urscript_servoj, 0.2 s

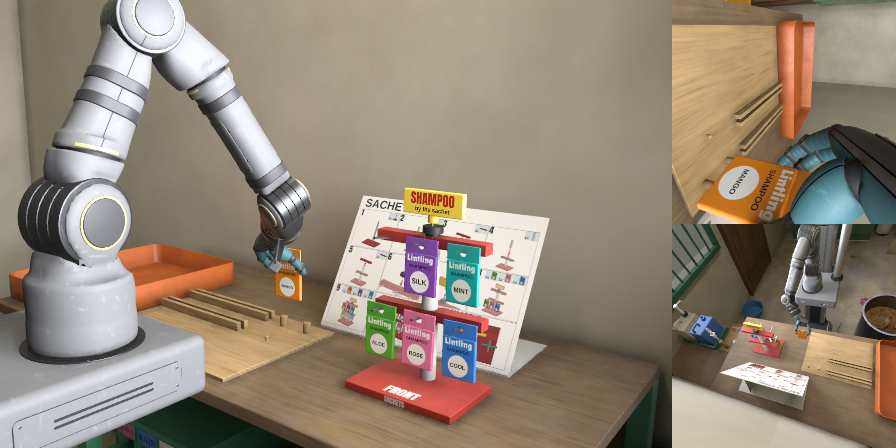R joints -6 17 -22 133 -85 -53 -18, 466 25 185, 70 0 -71, 1 100 1, 51, tips 13 7 105, 19 73 105, 3 69 105. Torso joints 590. Base. Camera -361 -738 481, 77 61 -19, 62 -78 1
servoj([-0.0976, 0.2933, -0.3897, 2.3161, -1.4858, -0.9179, -0.3154])
rq_move(93)
set_thumb([0.013, 0.007, 0.105])
set_index([0.019, 0.073, 0.105])
set_middle([0.003, 0.069, 0.105])
set_torso([0.590])
set_base([0.000, 0.000, 0.0000])

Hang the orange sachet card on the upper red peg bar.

servoj([0.0136, 0.3156, -0.5182, 2.1778, -1.7406, -1.0805, -0.1716])
rq_move(140)
set_thumb([0.014, 0.016, 0.104])
set_index([0.018, 0.066, 0.105])
set_middle([0.004, 0.068, 0.105])
set_base([0.000, 0.000, -0.0003])
